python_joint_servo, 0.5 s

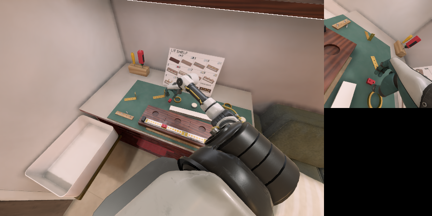R joints 10 45 84 62 -59 -27, 482 -470 81, 4 2 -100, 95 32 5, 28, tips 15 25 125, 24 68 126, 6 68 126, -10 40 66, -22 39 59. Torso joints 416. Base. Head -38 52. Camera 53 -52 711, 48 -38 -79, -61 -79 0
arm.servo_j([0.176, 0.788, 1.468, 1.076, -1.037, -0.471])
arm.gripper.move(0.028)
arm.move_thumb(0.015, 0.025, 0.125)
arm.move_index(0.024, 0.068, 0.126)
arm.move_middle(0.006, 0.068, 0.126)
arm.move_ring(-0.010, 0.040, 0.066)
arm.move_little(-0.022, 0.039, 0.059)
torso.move(0.416)
base.move(0.000, 0.000, 0.000)
head.move(-0.662, 0.907)

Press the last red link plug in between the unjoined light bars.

arm.servo_j([0.270, 0.735, 1.327, 1.111, -1.073, -0.661])
arm.move_ring(-0.010, 0.041, 0.066)
arm.move_little(-0.021, 0.038, 0.059)
head.move(-0.660, 0.907)
